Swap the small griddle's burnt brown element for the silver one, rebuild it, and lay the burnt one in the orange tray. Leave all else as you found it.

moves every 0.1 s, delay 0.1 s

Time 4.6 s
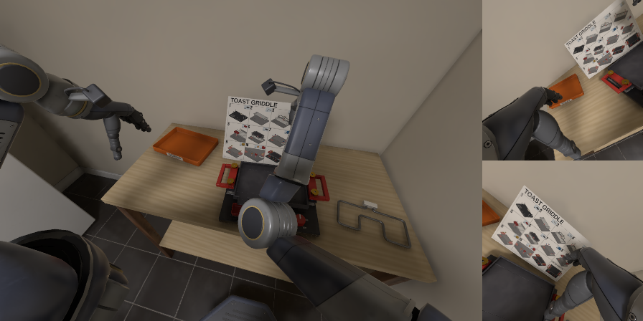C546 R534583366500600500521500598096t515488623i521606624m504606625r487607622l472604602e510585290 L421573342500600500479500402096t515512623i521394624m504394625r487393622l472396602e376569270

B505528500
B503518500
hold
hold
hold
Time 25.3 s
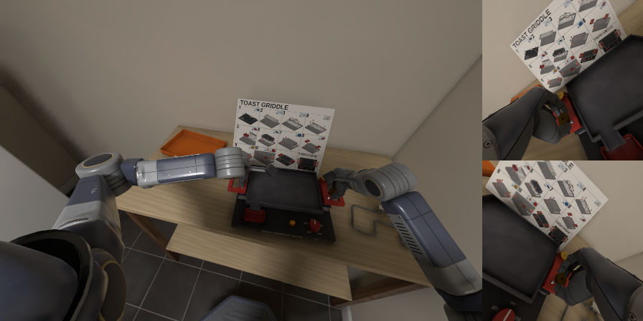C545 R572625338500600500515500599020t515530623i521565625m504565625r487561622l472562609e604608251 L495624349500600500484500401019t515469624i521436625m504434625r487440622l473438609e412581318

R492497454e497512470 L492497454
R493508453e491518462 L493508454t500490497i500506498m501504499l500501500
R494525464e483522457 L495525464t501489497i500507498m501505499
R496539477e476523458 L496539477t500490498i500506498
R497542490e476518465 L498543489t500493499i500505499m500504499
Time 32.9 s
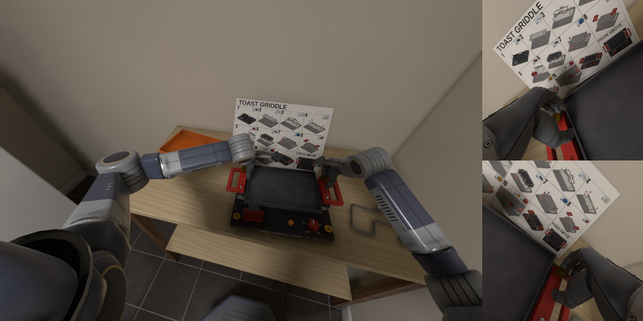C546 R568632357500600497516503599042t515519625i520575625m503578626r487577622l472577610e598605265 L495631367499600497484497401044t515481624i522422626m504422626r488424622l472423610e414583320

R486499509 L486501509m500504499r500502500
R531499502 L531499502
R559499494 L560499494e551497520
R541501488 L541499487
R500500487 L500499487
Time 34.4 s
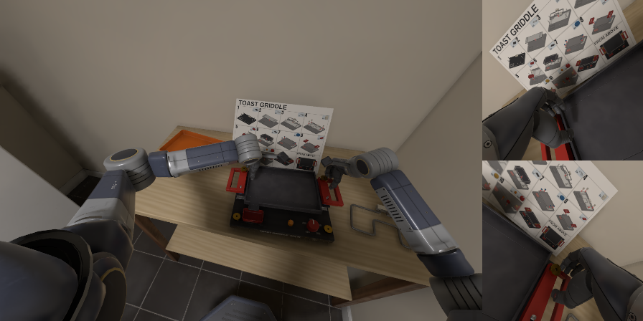C545 R576632355499600497516503599041t515519625i520576625m504574625r487575622l472577610e600605262 L503631366499600497484497401040t515481624i521426625m504426625r488423622l473423610e422582324

R456499510 L458502510e472501488
R485499509 L481501510r500501500
R531499502 L497499506
R561500495e516496479
R548500493
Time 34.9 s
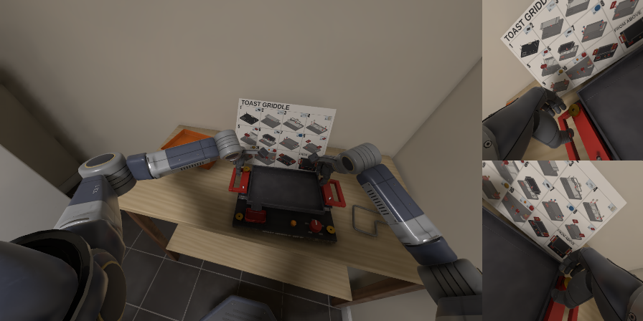C545 R578632358500600497515503599040t515519625i521574625m504574625r487575622l472577610e602603264 L492632371499600496485496401040t515481624i521426625m504426625r487425621l472423610e413582319

R517499497
hold
hold
hold
hold
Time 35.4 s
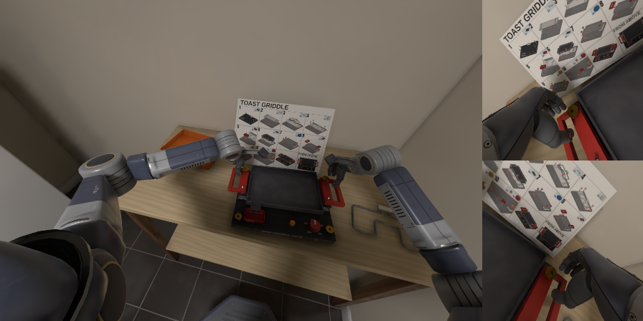C545 R582632358500600497515503599040t515519625i521574625m504574625r487575622l472577610e603603262 L491632371499600496485496401040t515481624i521426625m504426625r487425621l472423610e413582319

L501499498
L501499498
hold
hold
hold
R492499493 L533499495
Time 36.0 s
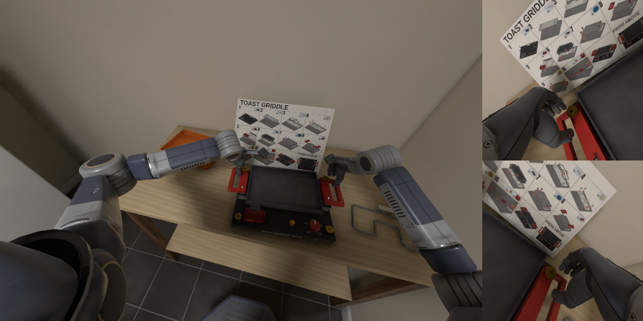C545 R582632358500600497515503599040t515519625i521574625m504574625r487575622l472577610e603603262 L492632370499600496485496401040t515481624i521426625m504426625r487425621l472423610e413582319

R481499488 L560499491e553498520
R465500494 L541499486
R452501503 L500498487
R460500508i501495500 L463499495
R483499509 L447499504e458502484
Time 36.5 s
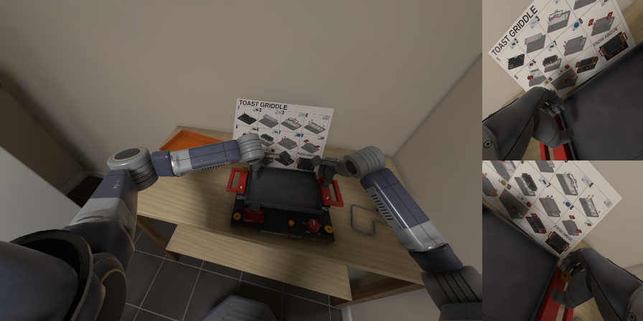C546 R566632357500600497515503599041t515519625i521575625m504576625r487578622l472577610e596605267 L503631366499600497484497401040t515481624i521426625m504426625r488423622l473423610e419582322

R527498503r501497499e509494494 L460501509e472499489
R557498494e518495479 L489501509e496498499
R540499487 L532499502e530498513
R502501487r500501500 L560499494e551498519
R467501496 L538499488e532498511
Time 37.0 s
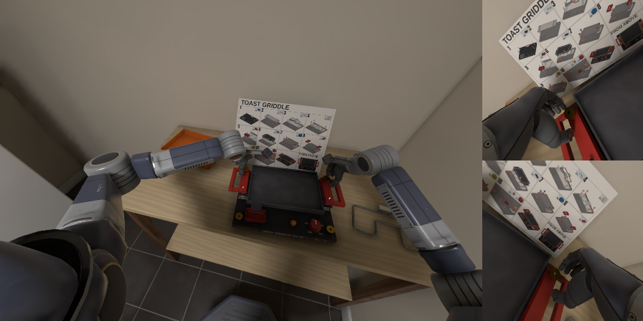C545 R580631357500600497515503599040t515519625i521574625m504574625r488574621l472577610e603604262 L498631370500600496485496401040t515481624i521426625m504426625r488425621l472423610e419582322

R449500504 L497499488
R457499509 L461499496
R483498509r500499500 L447499504e459502484
R528498502 L461500508
R557499494e516497478 L489500508
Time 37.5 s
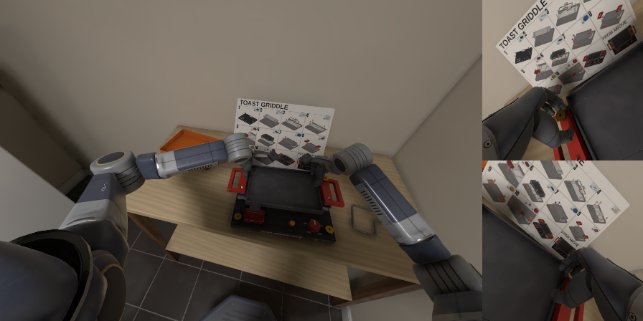C546 R565632358500600497515503599040t515519625i521574625m504574625r488576622l472577610e598604268 L496631367500600497484497401043t515481624i522422626m505423626r488424622l473423610e415582320

R539500488 L533499502
R501500487 L560499495e551499519
R466501495 L538500489e532498511
R449500504 L497499488e496500499
R457499509 L461499495e468503489
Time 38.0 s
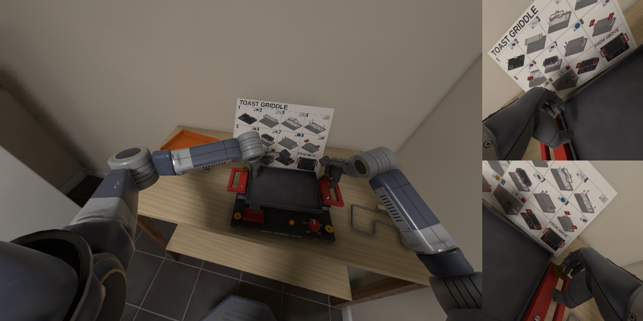C545 R571632356499600497516503599043t515519625i521577626m503578626r487575622l472577610e598604265 L506632367498600496484496401040t515481624i521426625m504426625r488425621l473423610e422582323

R483498509 L447499503e458502484
R527497503 L461500508
R556498494 L490500509
R539500487 L533499503
R501501487e502503491 L559499494e551497519
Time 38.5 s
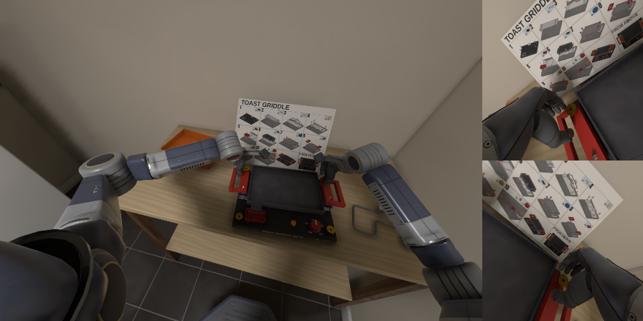C545 R578631358500600497515503599040t515519625i521574625m504574625r487575622l472577610e602604264 L493631370500600496485496401040t515481624i521425626m504426625r488425621l472423610e415582319

R467501496e494501509 L537500488e532497511
R450499504e488499522 L497499488e497500499
R457499508e488497523 L461499495e468503489
R484498509 L448498504e459502484
R528498503 L462500508e474500489
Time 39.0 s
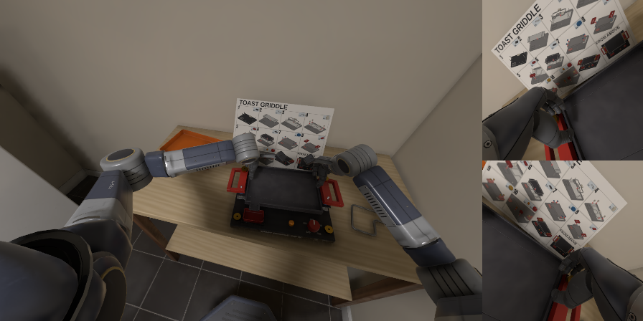C546 R565632357500600497515503599040t515519625i521574625m504575625r487576622l472577610e598604267 L501631366499600497484497401041t515481624i521426625m504424626r488422622l472423610e419582322

R557499494 L492501508
R539500487 L533500503
R501501487 L559499494e551498519
R466501496 L537500488e532498511
R449499505 L497499488e497500499
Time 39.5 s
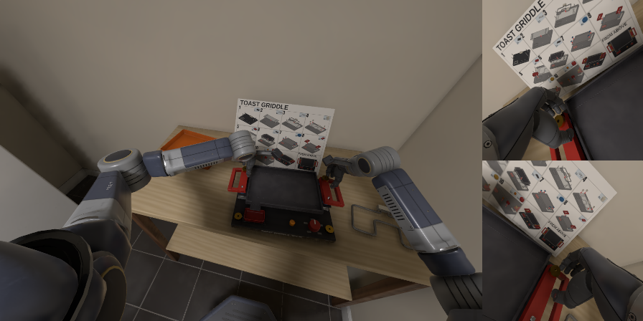C545 R578631356500600497515503599041t515519625i521576626m504574625r487575622l472577610e601605262 L505631369499600496485496401040t515481624i521426625m504426625r488425621l473423610e424581324

R458499508 L461499495e468502489
R483498509 L448498504e458502484
R516498505502500500500 L463500508
R536499499504500500500e510501484 L489500509500500500500
R529501497 L512499506502500500500
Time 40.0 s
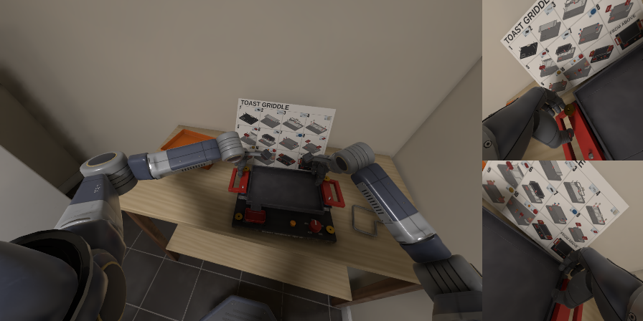C546 R568631359500600498515502599040t515519625i521574625m504574625r487575622l472577610e600604267 L493631368500600497485497401041t515481624i521425626m504425625r488425621l472423610e414582319

R511502498501500500500 L524499501503500500500
R501502500 L516501500
R498500500 L504502500
hold
L498500498501500500500
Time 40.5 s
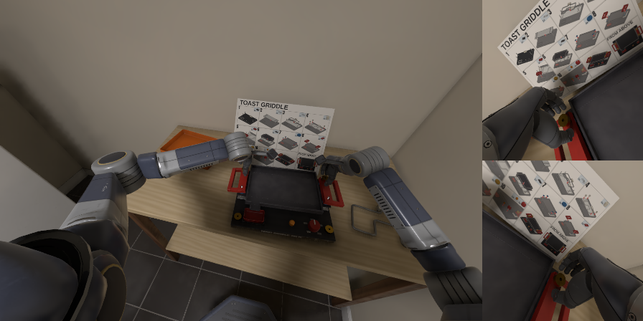C545 R575632359500600500515500599040t515519625i521574625m504574625r487575622l472577610e600605264 L498632371500600499485499401040t515481624i521426625m504426625r488425621l473423610e418582321

hold
hold
Rt500504500i500496500m500496500r500496500l500497500 Lt500496500i500505500m500504500r500504500l500503500
Rt500512500i500488500m500488500r500488500l500489500 Lt500488500i500512500m500512500r500512500l500511500
Rt500512500i500488500r500488500 Li500512500m500512500r500512500
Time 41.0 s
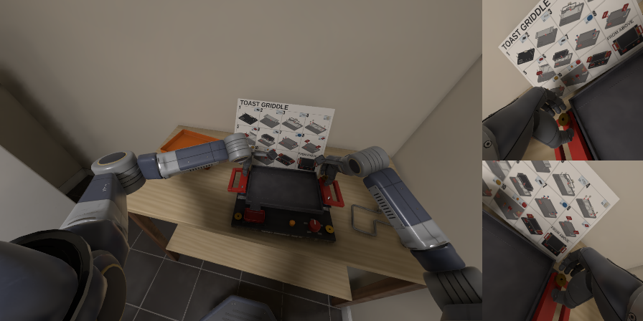C545 R575632359500600500515500599038t515520625i521573625m504573625r487575622l472576610e600605264 L498632371499600500485500401039t515480624i521427625m504426625r488426621l472424610e418583321

Rt500502500i500499500m500499500r500494500l500493500 Lt500498500i500501500m500501500r500507500
Rt500507498i500497499m500499499r500494500l500494500 Lt500497499i500502499m500500499r500504500l500505500
Rt501512496i500495498m500498499 Lt500492497i500504498m500501498
R500498499t501515496i500491498m500495499 L500498499t501485496i500510498m500506499
R500492499 L500492499t501489497i500507498m500505499r500503500l500503500
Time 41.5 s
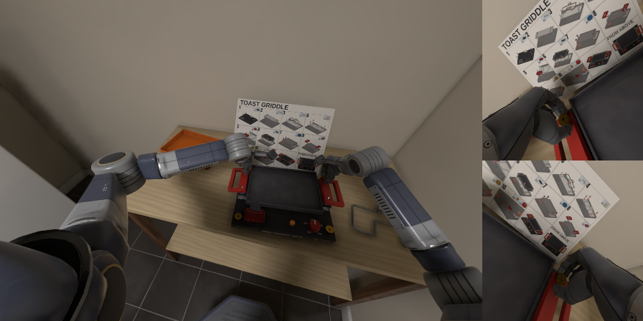C545 R575632359500600500515500599020t515530624i521564625m504565625r487561622l472563610e601605264 L498632371499600500485500401021t515470624i521436625m504434625r487438622l472436610e418583321

R499484499 L499484499t500493499i500505499e501491503
R499479498m500495499l500499500 L499479498e499488503
R499477493 L499477493e498489502
R496482476 L496482476t500492498i499505499r500501500e493494499
R493489459 L493489459e489498496
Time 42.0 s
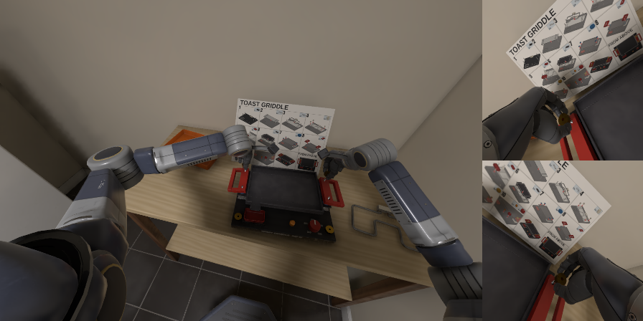C546 R575623357500600500515500599018t516531624i522564625m503565626r487560622l472561610e603602263 L498623368500600500485500401018t515469624i521437625m504435625r488441622l472439610e416578321

R491495449 L491495450t501491498m500505499l500501500e487503494
R491498446 L491498447t501489497i500506498e489505494
R491502446 L491502446t501488496i500507498m500505498e493506495
R492506448 L492505448t501487496e496507496
R493517452 L492516453m501506498e498512495
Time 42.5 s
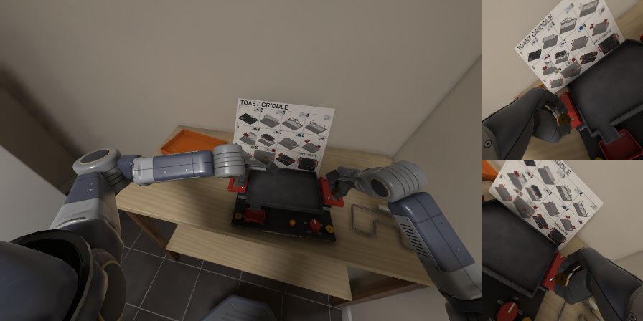C545 R571621333500600501515499599018t516531624i522564625m503565626r487560622l472561610e604609249 L494621344500600501485501401018t516469624i521438625m504435626r488442622l472440610e411579319

R493528459e480524452 L493527459e498517493
R494536472e476522456 L495536472t500490497m501505498e498519492
R496538486e477517465 L498539485t500492498i499505498m500505498e498518492
R498532494 L499533494i499505499e498513494
R499522498 L500522498t500490497i500506498
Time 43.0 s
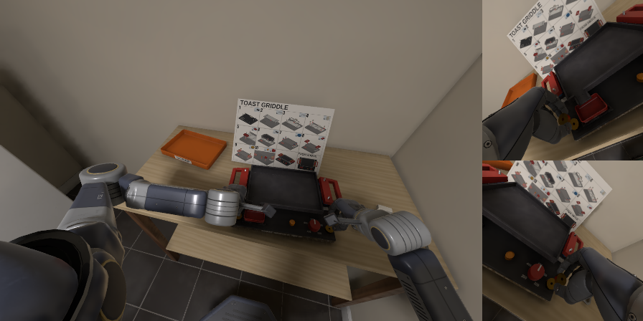C545 R568637315500600501515499599018t516531624i522564625m503565626r487560622l472561610e593621225 L491636327500600500485500401018t516469624i521437625m504435625r488442622l472440610e410588316

R500511499 L500510499t500488497
Lt500492498i500505499
L499500499
Rm501495498
Rt500509497i499494498m501496498 Lt500494498i500504499m500503499
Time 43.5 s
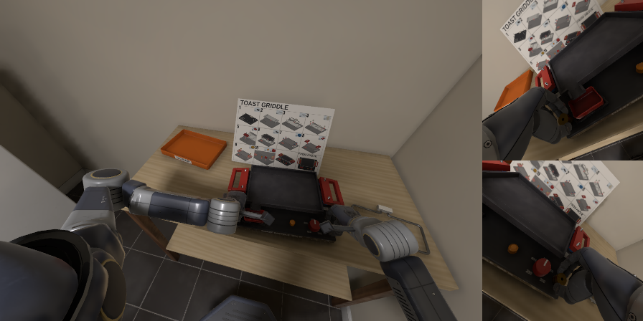C545 R568642315500600500515500599018t516531624i522564625m503565626r487560622l472561610e590622221 L491642326500600500485500401018t516469624i521438625m504435625r488442622l472440610e410590315

Rt500503499i500498499m500499499 L500499499t500498500i500501500m500501500
Rt500499500i500501500m499501500r500501500l500501500 Lt500501500i500499500m500499500r500499500l500499500
R500499499t500498500i500502500m499502500r500503500l500503500 Lt500502500i500497500m500498500r500497500l500497500
Rt500497500i500504500m500504500r500504500l500504500 Lt500503500i500496500m500496500r500496500l500496500
Rt500496500i500504500m500505500r500505500l500505500 Lt500504500i500495500m500495500r500495500l500495500
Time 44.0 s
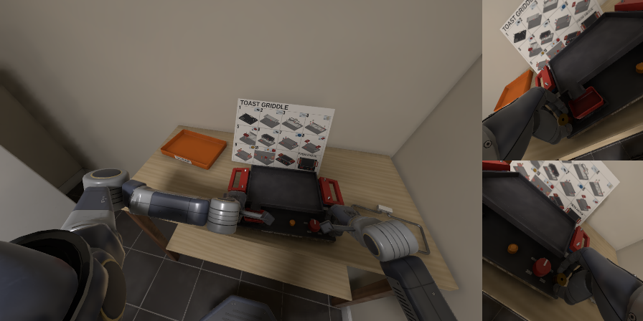C545 R568642315500600500515500599022t515529624i522565625m503566625r487561622l472562610e591622221 L491642326500600500485500401021t516472624i521436626m504434626r488441622l472439610e410590315

Rt500494500i500505500m501505500r500510500l500510500 Lt500505500i500494500m500495500r500489500l500488500
Ll500490500
hold
hold
hold
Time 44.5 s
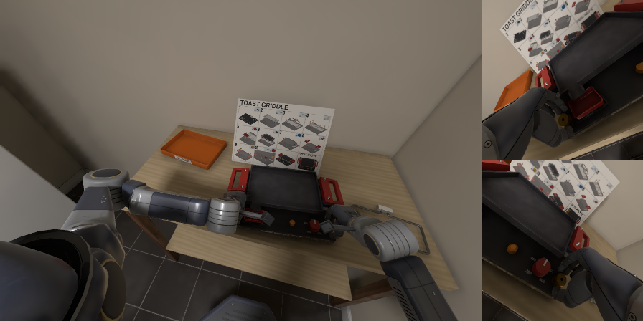C545 R568642315500600500515500599034t515523624i522571625m504572625r487572622l472574610e591622221 L491642326500600500485500401033t515477624i521429626m504428626r487428622l472426610e410590315

hold
R499497499 L499497500
R500486500 L499486500
R501475501500499500500 L499475501
R504469506501495500500 L499468507501505499500e492483503
R507468512502490501500 L497467514502511498500e481475498
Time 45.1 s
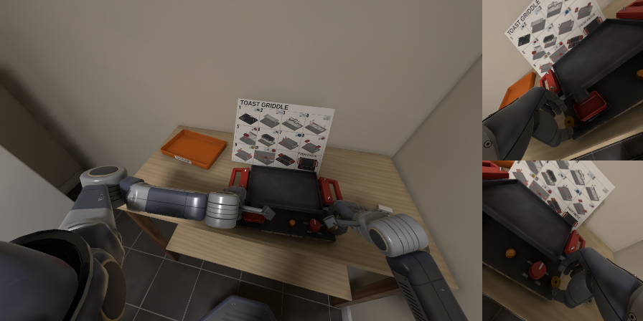C545 R569633316500600501512499599034t515522624i522571625m504572625r487572622l472574610e595620227 L491633328500600500482500402033t515477624i521429626m504428626r487428622l472426610e409586316

R509476515503481502500 L495475518503519497500
R510486516505472503500 L494487519503527496500
R512493518506469503500 L494494521504531495500
R513496521507469503500 L493497524505532495500e466479472
R513499521506472503500 L493499524505529495500e475473480
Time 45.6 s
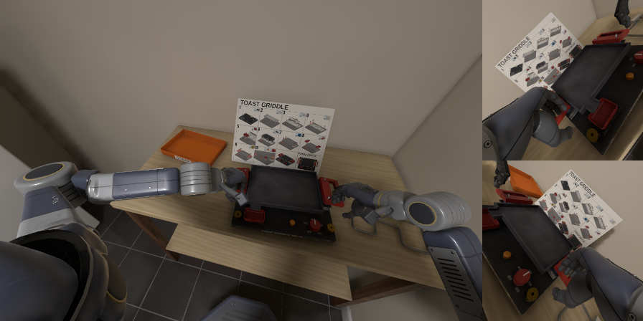C545 R574626325494600507470492595034t515522624i522571625m504572625r487572622l472574610e603612230 L489626338507600504443508418033t515477624i521429626m504428626r487428622l472426610e393578307

R512500520505474503500 L494500523504526495500e485471489
R511500518505476502500 L495500522503524496500e493478496
R510499516505478502500 L494500521504521496500e499492499
R509500514505480502500 L495500519504520496500e501519498
R509500515505479502500 L495500519504521497500e505545497
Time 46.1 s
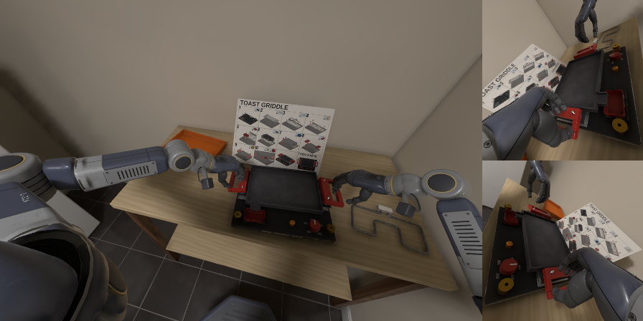C545 R580626336485598511431482570034t515522624i522571625m504572625r487572622l472574610e608606240 L486626350517598506414518453033t515477624i521429626m504428626r487428622l472426610e386566301

R511500519505475502500 L494500521504526496500e516555502
R513500521505473502500 L494500522504528496500e523542510
R510502517504479501500 L496502518503523496500e521522513
R506503510503487501500 L498503511503515497500e515509511
R504501503502493500500 L498501504502507499500
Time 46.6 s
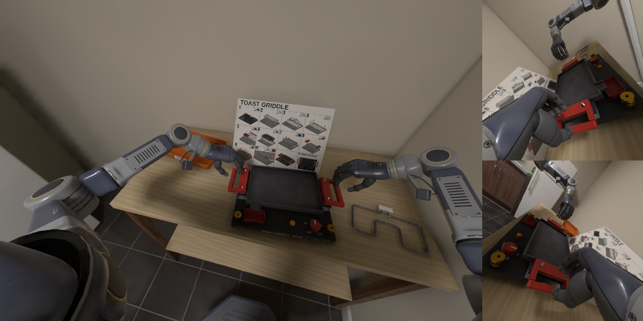C546 R585626345477597511410474535034t515522624i522571625m504572625r487572622l472574610e609596259 L484626361526597502404526494033t515477624i521429626m504428626r487428622l472426610e393586302

R502499499501497500500 L498500500501503500500
hold
hold
hold
hold
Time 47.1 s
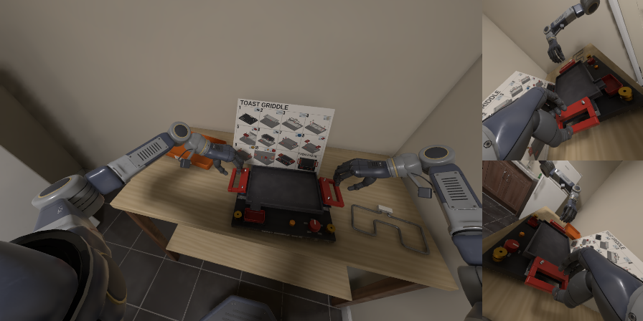C545 R586627346476596511409473530034t515522624i522571625m504572625r487572622l472574610e608595263 L484627362527596503404527499033t515477624i521429626m504428626r487428622l472426610e395587305

R499512498500500499500t500501500i499499500m500498500r500498500l500499500 L500512499501499500500t500498500i500502500m500502500r500502500l500501500
R499524498500501499500t500504500i499496500m500495500r500495500l500496500 L500524499m500501500r500505500l500505500
R499526498500501499500r500495500 L500526499500499500500t500493499i499504499m500502499
R499521499t500501500i500499500m500499500l500496500 L500521499t499500500i500501500m500501500
R499511499t500504500i500498500m500499500 L500512499t500495499i500503499m500502499e502503500
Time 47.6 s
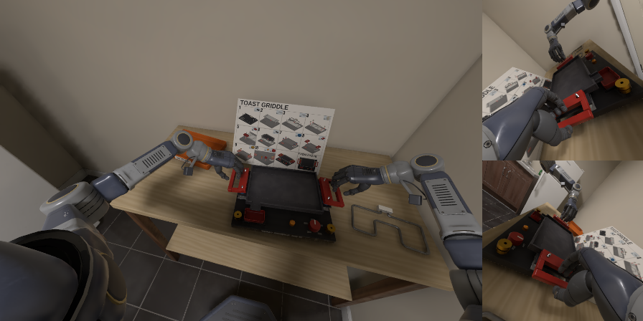C545 R586636346477597511408475531027t515526624i521568625m504568625r487568622l472570610e606598262 L484636362527596503404527498027t516473624i521432625m504430625r488433622l472431610e397592303

R499503499t500502500m500499500 Lt500500501i500501500m500503500
Rt500503500 Lt500498500m501500500
Rt500499500i501500500 Lt500493499i500503500m500501500
Rt499500500 Lt501486496i500507498m500503499
R500499499t500501500i500498500m500498500r500497500l500497500 Lt501486496i500508498m500504499r500505500l500505500
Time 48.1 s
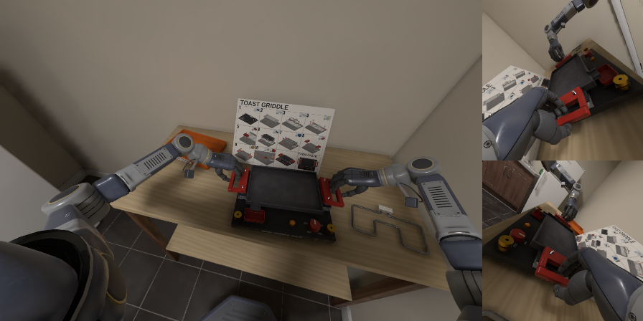C545 R586638346477597511408475531024t515528624i521566625m504567625r487567622l472569610e606599262 L484638362527596503404527498021t515469624i521435625m504432625r488433622l472431610e397593303

Rt500504500i500496500m500495500r500495500l500494500 Lt501487496
Ri500496500r500495500 Li500504500m500503500r500503499
Rt500504500i500495500m500495500r500499500l500493499 Lt501488497r500504499l500502500
Rt500499500i500495500m500495500l500493499 Lt501487496i500504499l500502500
Ri500495500m500499500 Lt501486496i499505499m500503500l500502500
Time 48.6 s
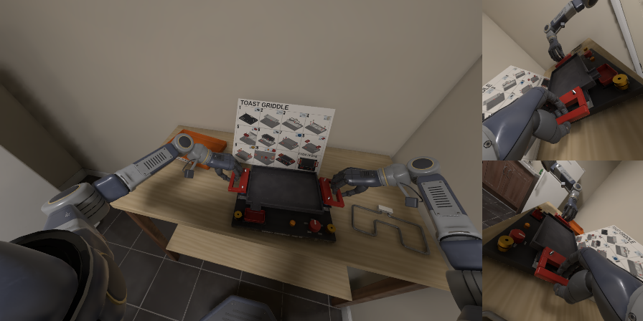C545 R586638346477597511408475531016t515530624i521561625m504562626r487565622l472561609e606599262 L484638362527596503404527498013t515467623i521440624m504436624r487434622l472436610e397593303

Ri500495500l500495500 Lm500503499l500502500
Ri500495500l500496500
Rt500505499i499498499m500497499r500498499l500499500
Rt501511497i499495497m500495498r500497499
Rt501517495i499492496m500494498 Lt502485495
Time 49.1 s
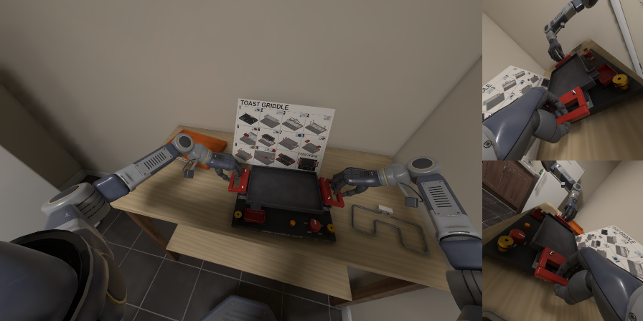C545 R586638346477597511408475531014t515531624i521558625m504561626r487564622l472555609e606599262 L484638362527596503404527498013t515467623i520441624m504437624r487434622l472439610e397593303

R501499499500500498500i500491497m500494498 L501498499501499502500
R500497499500500496500r501497499 L502497499501500505500
R500496500499500495500 L502496499501500506500
R499496500499500494500 L502496499501500506500i500505498
R499496500499500494500r500497499 L502496499501500506500
